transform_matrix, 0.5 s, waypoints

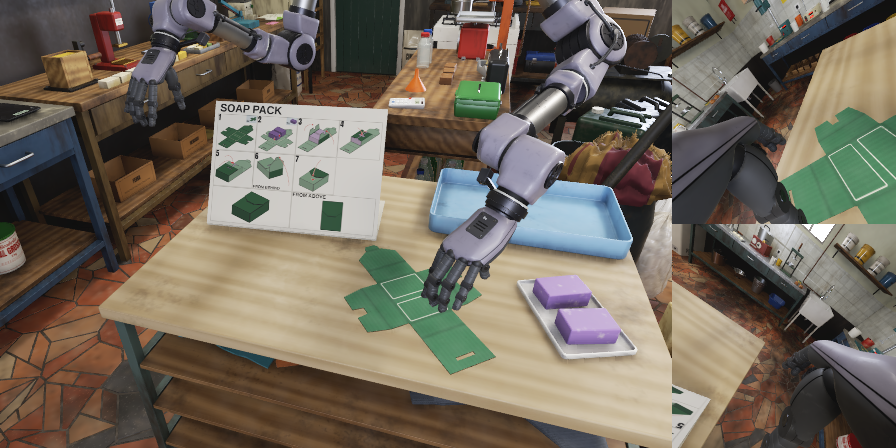R 520 -239 1125, 0 0 -100, 90 43 0, 96, tips 15 -12 123, 26 105 124, 5 106 125, -16 106 122, -40 102 103. L 380 486 972, 1 1 -100, -97 23 0, 96, tips 15 12 123, 26 -105 124, 5 -106 125, -16 -106 122, -40 -102 103. Base. Camera 936 801 1467, -57 -63 -53, -74 68 -1
right matrix: -0.427 0.904 0.001 0.520 0.904 0.427 -0.005 -0.239 -0.005 -0.002 -1.000 1.125; gripper: 0.096; thumb: 0.015 -0.012 0.123; index: 0.026 0.105 0.124; middle: 0.005 0.106 0.125; ring: -0.016 0.106 0.122; little: -0.040 0.102 0.103
left matrix: -0.231 -0.973 0.008 0.380 -0.973 0.231 0.014 0.486 -0.016 -0.004 -1.000 0.972; gripper: 0.096; thumb: 0.015 0.012 0.123; index: 0.026 -0.105 0.124; middle: 0.005 -0.106 0.125; ring: -0.016 -0.106 0.122; little: -0.040 -0.102 0.103
base: 0.000 0.000 0.000

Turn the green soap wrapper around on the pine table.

right matrix: -0.428 0.904 0.000 0.521 0.904 0.428 -0.003 -0.239 -0.003 -0.001 -1.000 1.125
left matrix: -0.331 -0.943 0.023 0.387 -0.943 0.331 0.036 0.476 -0.041 -0.010 -0.999 0.915; ring: -0.016 -0.105 0.122; little: -0.040 -0.101 0.104
